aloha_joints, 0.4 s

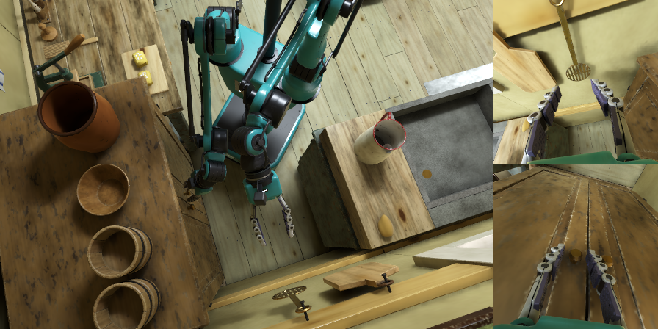R joints -27 41 133 -27 82 74, 625 -2 58, 32 -34 -88, 71 70 0, 43. L joints 0 4 91 -50 54 -118, 637 334 459, 60 62 -52, 71 -71 -3, 60. Torso joints 158. Camera 691 275 1334, -20 -10 -97, -47 88 0
[-0.005, 0.071, 1.582, -0.878, 0.935, -2.063, 0.52, -0.473, 0.723, 2.324, -0.468, 1.432, 1.298, 0.37, 0.158]

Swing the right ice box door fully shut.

[-0.005, 0.070, 1.582, -0.878, 0.935, -2.063, 0.52, -0.476, 0.715, 2.318, -0.469, 1.433, 1.301, 0.37, 0.158]
